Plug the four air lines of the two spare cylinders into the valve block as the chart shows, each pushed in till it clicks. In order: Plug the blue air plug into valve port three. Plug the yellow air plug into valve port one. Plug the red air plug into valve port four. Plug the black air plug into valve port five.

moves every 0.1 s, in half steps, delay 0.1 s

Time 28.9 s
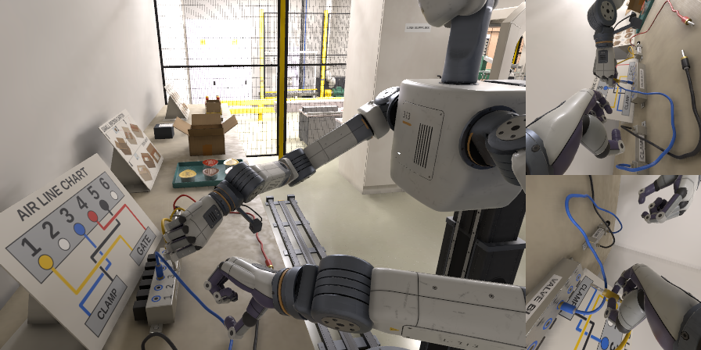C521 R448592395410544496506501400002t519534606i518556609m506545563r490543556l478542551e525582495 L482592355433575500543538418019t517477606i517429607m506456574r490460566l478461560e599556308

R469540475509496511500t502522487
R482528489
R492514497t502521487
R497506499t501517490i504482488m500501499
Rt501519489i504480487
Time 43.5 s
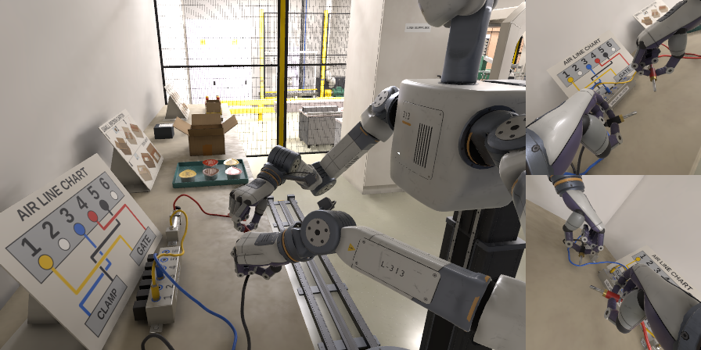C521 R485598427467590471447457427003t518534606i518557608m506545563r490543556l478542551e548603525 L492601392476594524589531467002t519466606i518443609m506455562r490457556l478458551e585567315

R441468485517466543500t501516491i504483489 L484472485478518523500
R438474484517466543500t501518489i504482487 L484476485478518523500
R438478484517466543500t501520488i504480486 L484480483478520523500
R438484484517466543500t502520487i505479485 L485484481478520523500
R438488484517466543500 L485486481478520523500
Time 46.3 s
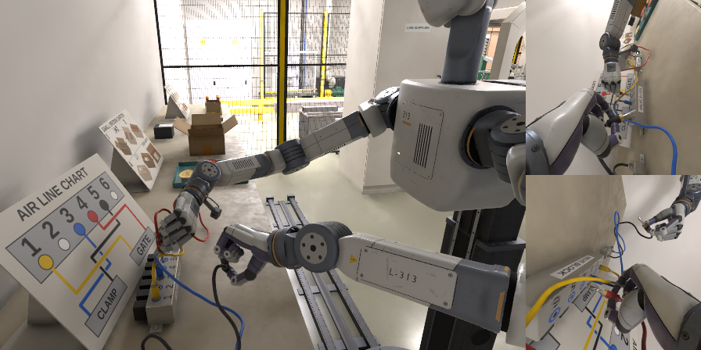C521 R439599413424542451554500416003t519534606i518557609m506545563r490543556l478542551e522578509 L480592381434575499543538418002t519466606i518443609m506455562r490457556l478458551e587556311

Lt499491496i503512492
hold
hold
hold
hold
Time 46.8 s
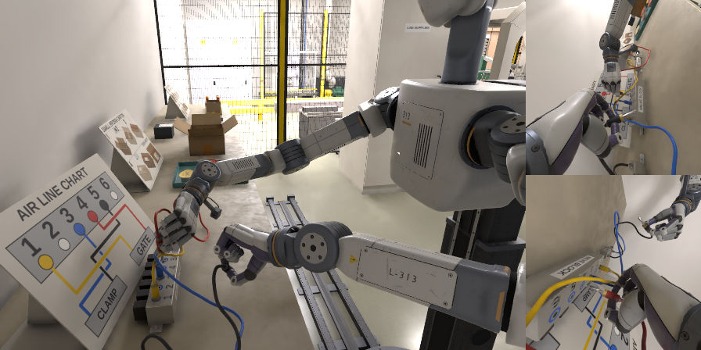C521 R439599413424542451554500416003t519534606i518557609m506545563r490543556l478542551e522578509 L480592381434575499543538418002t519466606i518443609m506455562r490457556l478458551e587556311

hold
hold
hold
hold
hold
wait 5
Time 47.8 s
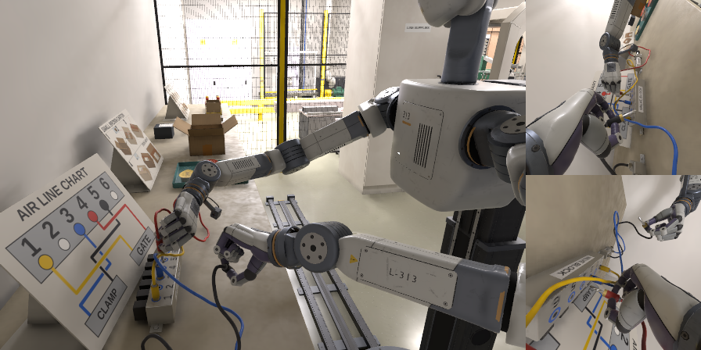C521 R439599413424542451554500416003t519534606i518557609m506545563r490543556l478542551e522578509 L480592381434575499543538418003t519467606i518443609m506455562r490457556l478458551e587556311

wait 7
Ri502488493
hold
hold
hold
hold
hold
R498504501502498504500
R498508501503498507500
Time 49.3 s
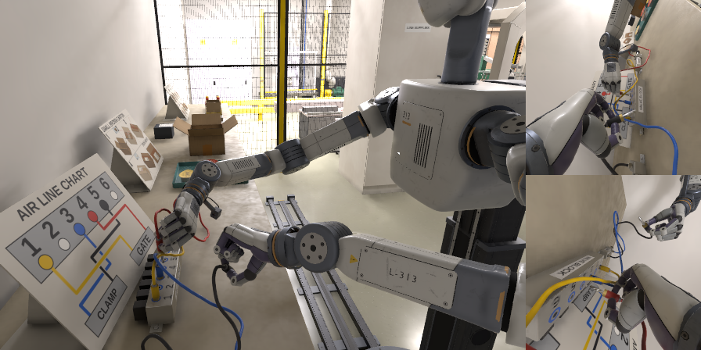C521 R439599413424542451554500416003t519534606i518557609m506545563r490543556l478542551e522578509 L480592381434575499543538418003t519467606i518443608m506455562r490457556l478458551e587556311

R500512500504496509500
R500512500506496508500
Rt500510495
hold
hold
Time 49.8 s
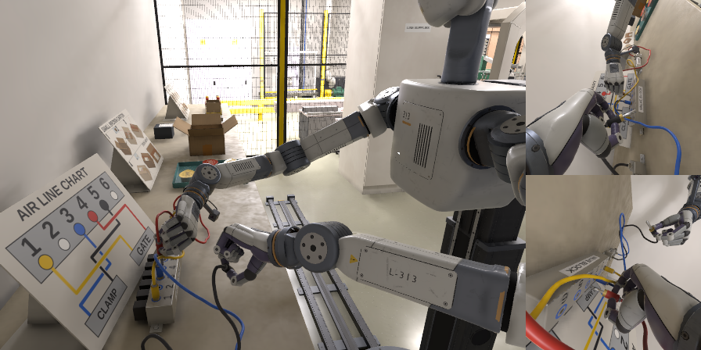C521 R439602413423539450556506418003t519534606i518557609m506545563r490543556l478542551e523579509 L480592381434575499543538418003t519467606i518443608m506455562r490457556l478458551e587556311

hold
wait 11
R499504498
R499508498
R502512499
R500514500
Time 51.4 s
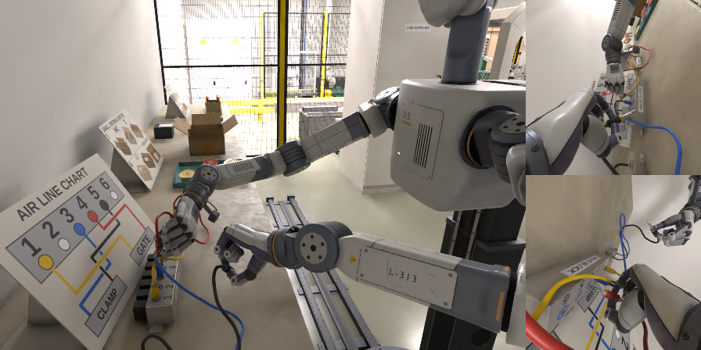C521 R438603413423539450556506418003t519534606i518557609m506545563r490543556l478542551e523579508 L480592381434575499543538418003t519467606i518443608m506455562r490457556l478458551e587556311

R500514500
R500510500
Rt500513494i503486492
R498502501t501515492i504484490
Rt501517490i504482488
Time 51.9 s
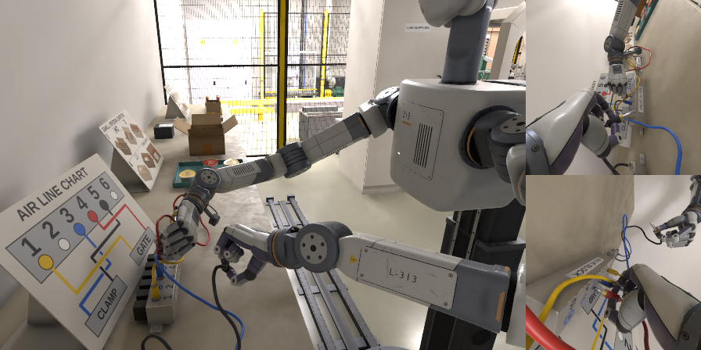C521 R439605413423539450556506418002t519534606i518557609m506545563r490543556l478542551e524580508 L480592380434575499543538418003t519467606i518443608m506455562r490457556l478458551e587556311

Rt501519489i504480487
Rt502521487i505479485
Rt502522486i505478484
R501504502
R501508502
R500516500
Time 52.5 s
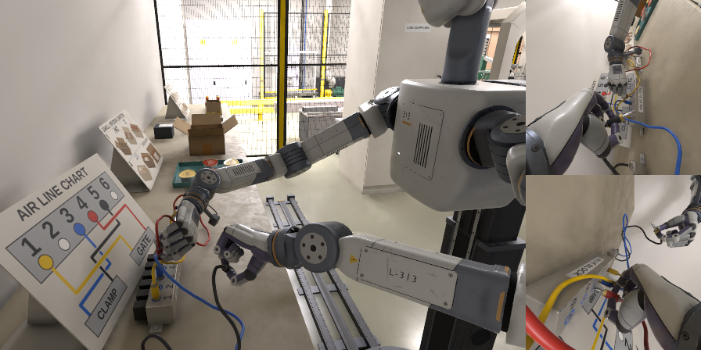C521 R439605413423539450556506418002t519534606i518557609m506545563r490543556l478542551e524580507 L480592381434575499543538418003t519467606i518443608m506455562r490457556l478458551e587556311

R498522501501502497500
R500530500
R501538502
R499540503
R498548501
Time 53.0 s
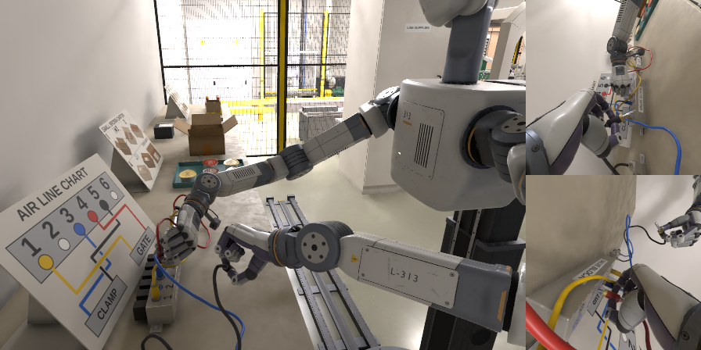C521 R439608413422539450555505417002t518534606i518557609m506545563r490543556l478542551e524582506 L481592381433575499543538418003t519467606i518443608m506455562r490457556l478458551e587556311

R500550500
R500548500
hold
R500534500
hold
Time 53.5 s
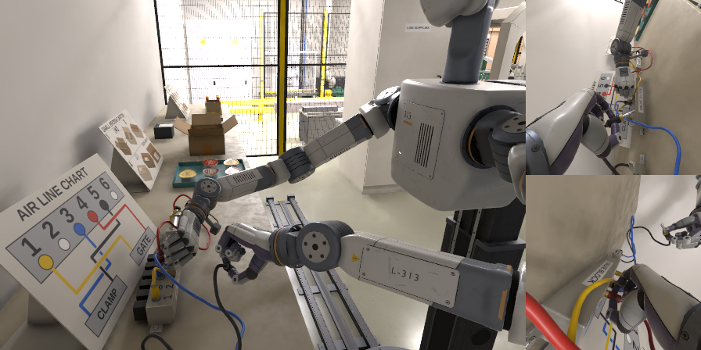C521 R438612413422539450555505417002t516534606i518557609m506545563r490543556l478542551e525584504 L481592381433575499543538418003t519467606i518443608m506455562r490457556l478458551e587556311

hold
hold
R500522500
R500512500
R500502500502498499500e495494509 Lt498491495
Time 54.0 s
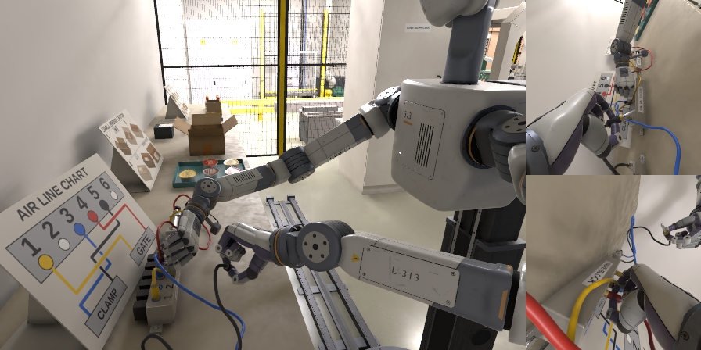C521 R438612413422539451555505417002t516534606i518557609m506545563r490543556l478542551e525584504 L481592381433575499543538418003t519467606i518443608m506455562r490457556l478458551e587556311

R500494500
R500494500
hold
hold
hold
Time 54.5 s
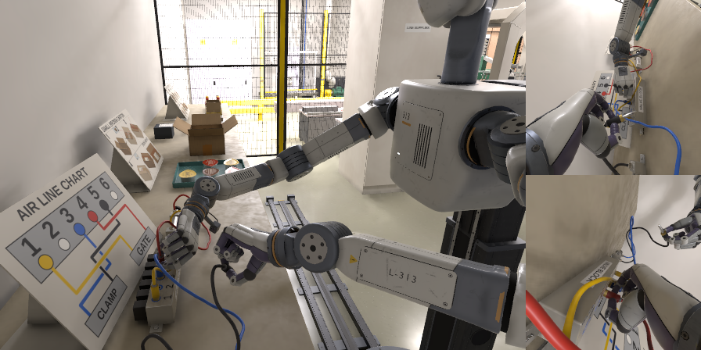C521 R438611413423540450556505417002t518534606i518557609m506545563r490543556l478542551e525583506 L480592380434575499543538418002t518467606i518443608m506455562r490457556l478458551e587556311

hold
hold
hold
hold
hold
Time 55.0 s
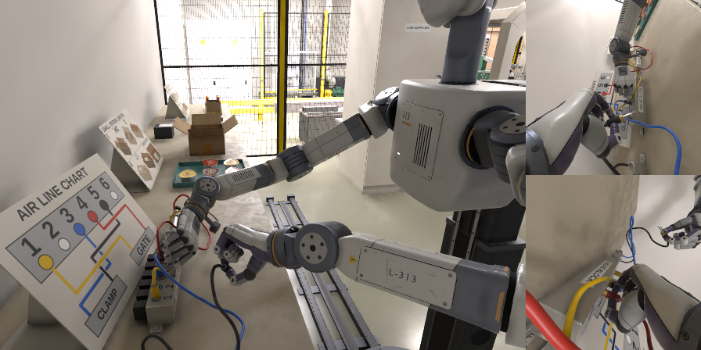C521 R438611413423539450556505417002t518534606i518557609m506545563r490543556l478542551e525583506 L480592380434575499543538418002t518466606i518443608m506455562r490457556l478458551e587556311

hold
Rt502520489i505480486r500500501l500500501
R500498500t500507499i501494496m500499504r500498503
Rt497488505i498515503m500499508r500497506l501498504
Rt498480506i497525504m500499511r500498508l501497507
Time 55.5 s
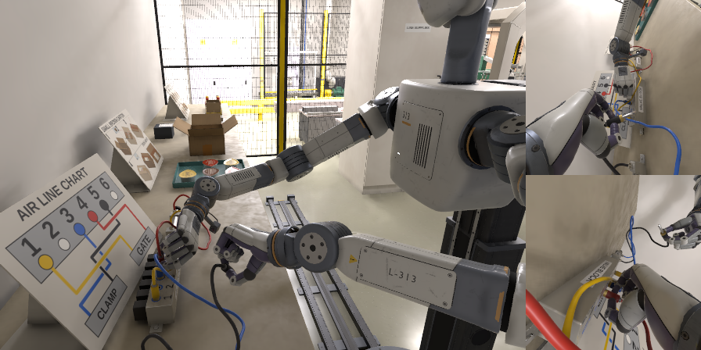C521 R438611413423539450556505417003t518533607i518558609m506544565r490542558l478542552e525583506 L480592381434575499543538418002t518466606i518443608m506455562r490457556l478458551e587556311

Rt497479504i497526503m500499506l500499504
Rt498487501i498520501m500500504r500500504l500500502
Rt499495499i498517500r500500502l500500502
R501504493
Ri498512501
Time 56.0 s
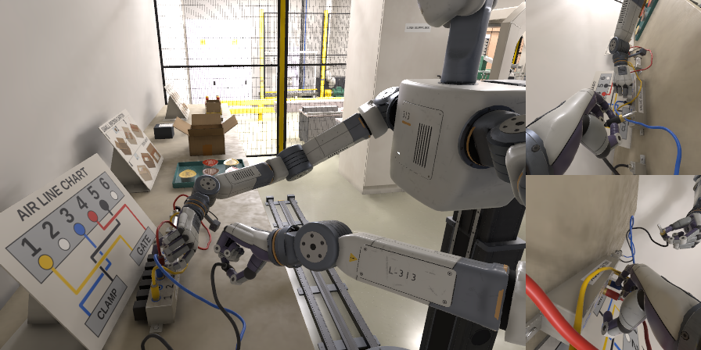C521 R438610415423539450556505417036t515512612i515582611m506544574r490540566l478539558e525582506 L480592381434575499543538418002t518466606i518443608m506455562r490457556l478458551e587556311

R501504493l501500501
R504506498i500502501
R508504503i500499501
R512500508i500497501
R518492511i501496500
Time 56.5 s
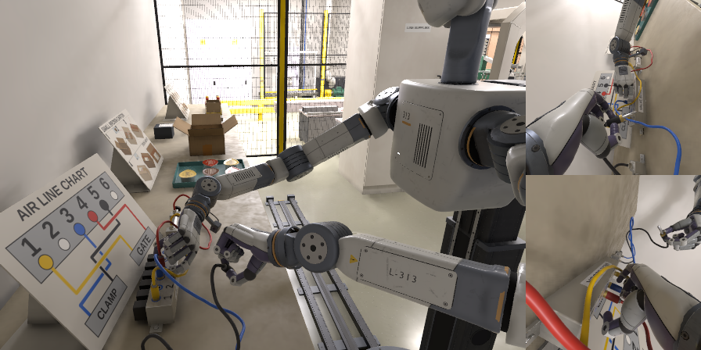C521 R439611414423539450556505418040t515512611i514589613m506544575r490540566l479539559e525583507 L480592381434575499543538418002t518466606i518443608m506455562r490457556l478458551e587556311

R525480517i501496500 L497500503
R534462522i501496500 L488500512495500502500e482506508
R540450530499502498500 L476500529489500505500e467516515
R544438535498506495500i500498499 L462498548484500507500
R542440538494512487500 L451494566478498510500
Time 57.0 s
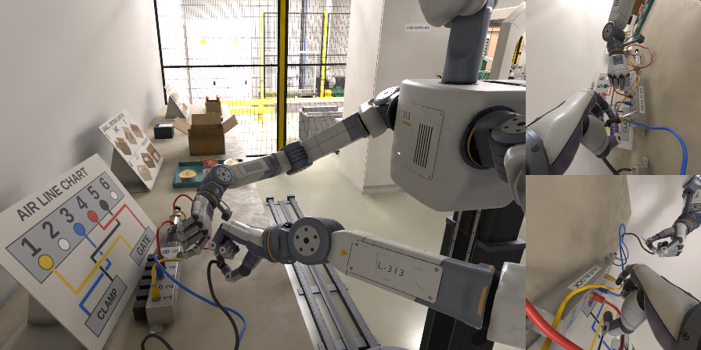C521 R448603419423540451555505417037t515512611i515583613m506544575r490540566l479539559e526582519 L477592384432573496542535416002t518466606i518443608m506455562r490457556l478458551e584558313

R540446544489520481500i500499500e508466575 L439490578473498512500t501490495i503513492
R536464554486526474500 L434488587472498515500
R531474569483532468500 L432486592472500515500t501488494i503514491
R526486582482536464500 L434490592471500513500t501485492i504516489
R522492591482536464500 L430496589469500514500t500483490i504518487
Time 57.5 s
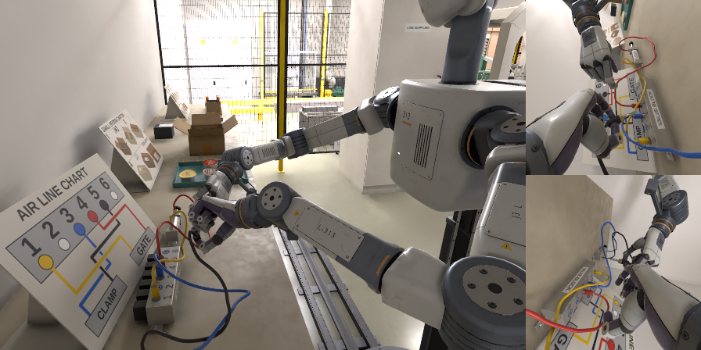C521 R457593434423551463535486407036t515512611i515582613m506544575r490540566l479539559e530575538 L461589404425563480540520410002t519467606i518443608m506455562r490457556l478458551e563567328

R520496598482536464500 L429508581467498515500t501481489i505520486
R520498603482536464500 L427524571468498517500t501479487i505521484
R519500599482534466500 L430536554470500516500
R516498589486532469500 L438546537475500512500e464510571
R512498569489526476500 L452546520482500508500t501480488e477510552
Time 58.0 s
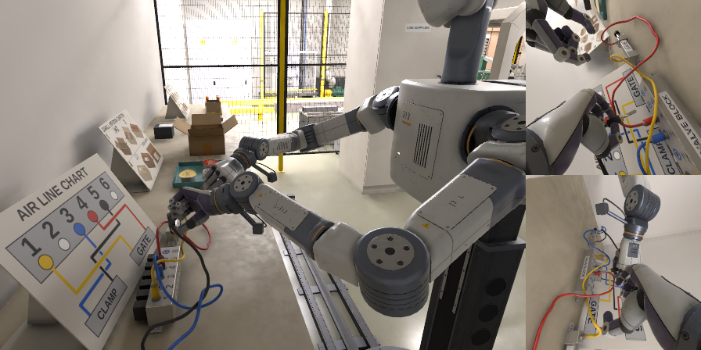C521 R462592459431569476499466406036t515512611i515582613m506544575r490540566l479539559e543575556 L443593421418545465540500408002t519466606i518443608m506455562r490457556l478458551e545570351

R508498547493518484500 L468540506489500505500e489512534
R505500526495510489500 L482528499i505521486e497510517
Lt502479487i505521485e498502505
R501500502 L497502499i505522484
L500500500t501478486
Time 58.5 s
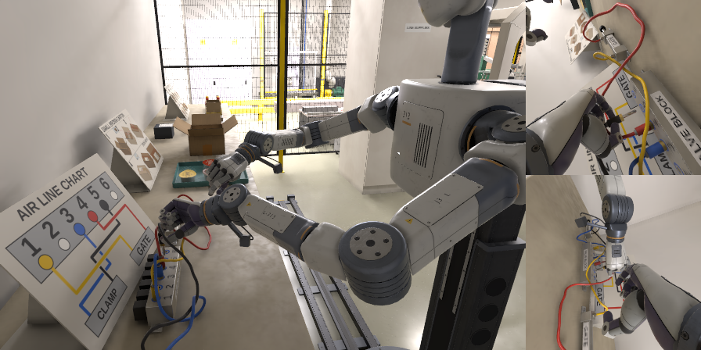C521 R464592468437575480484462409036t515512611i515582613m506544575r490540566l479539559e549573562 L437600423417540461540495408002t519466606i518443609m506455562r490457556l478458551e542572359

hold
hold
L500502500
L500506500
L498512501
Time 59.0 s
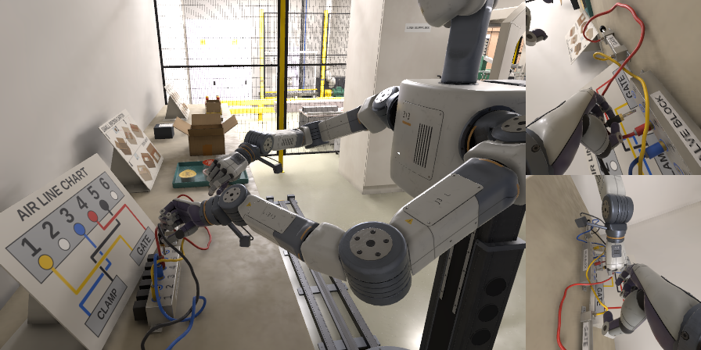C521 R464592468437575480484462409036t515512611i515582613m506544575r490540566l479539559e549573562 L437600423417540462540495408002t519466606i518443609m506455562r490457556l478458551e542572359

L498516501
L500518500
L500518500498500501500
L501514502
L501510502
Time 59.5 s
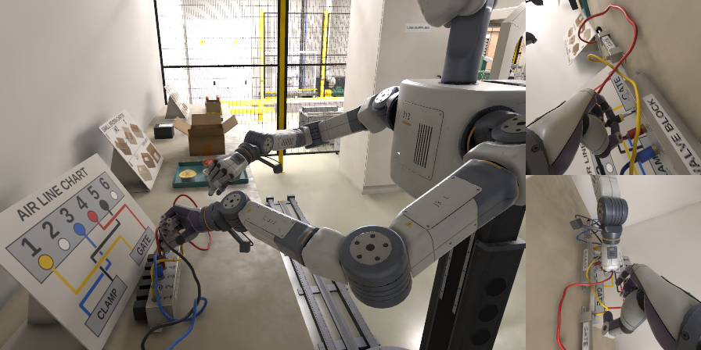C521 R464592468437575480484462409036t515512611i515582613m506544575r490540566l479539559e549573562 L437604423417540461540495409002t519466606i518443609m506455562r490457556l478458551e542575360

hold
L500502500
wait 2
L500504500
L500508500
L501516502502500499500
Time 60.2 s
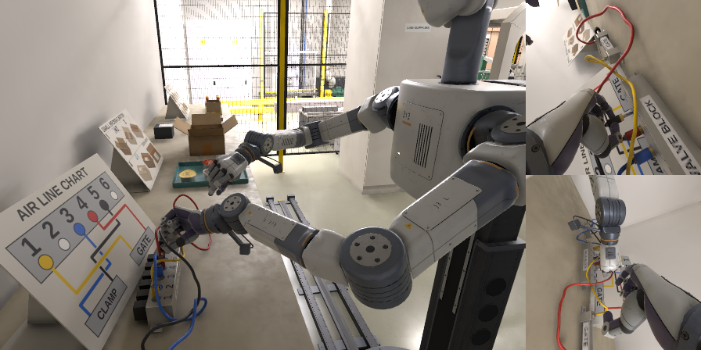C521 R464592468437575480484462409036t515512611i515582613m506544575r490540566l479539559e549573562 L437606423417539461540495408002t519466606i518443609m506455562r490457556l478458551e543576360

L501524502
L500532500
L500536500
L500540500
L499546498
